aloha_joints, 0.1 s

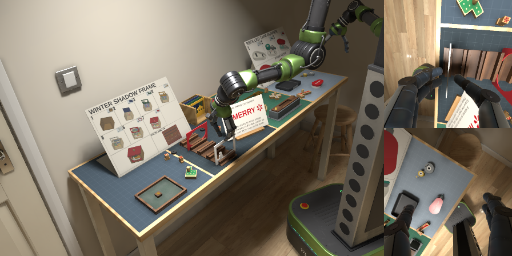R joints 15 -2 105 40 -84 106, 501 -257 1015, 13 0 -99, -51 -86 -6, 126, tips 0 -75 146, 12 74 147, -12 74 147. L joints 96 5 86 35 -81 104, 86 653 940, -7 -3 -100, 92 38 -7, 21, tips 0 20 145, 12 -19 147, -12 -18 147. Torso joints 827. Base. Camera -852 1083 1590, 82 -26 -51, -36 -93 -9
[1.683, 0.087, 1.503, 0.608, -1.421, 1.813, 0.17, 0.000, 0.020, 0.145, 0.012, -0.019, 0.147, -0.012, -0.018, 0.147, 0.265, -0.029, 1.824, 0.702, -1.474, 1.848, 1.00, 0.000, -0.075, 0.146, 0.012, 0.074, 0.147, -0.012, 0.074, 0.147, 0.827, 0.000, 0.000, 0.000]

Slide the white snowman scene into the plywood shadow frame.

[1.690, 0.126, 1.422, 0.611, -1.386, 1.790, 0.10, 0.000, 0.015, 0.145, 0.012, -0.013, 0.147, -0.012, -0.013, 0.147, 0.265, -0.029, 1.824, 0.702, -1.474, 1.848, 1.00, 0.000, -0.075, 0.146, 0.012, 0.074, 0.147, -0.012, 0.074, 0.147, 0.827, 0.000, 0.000, 0.000]
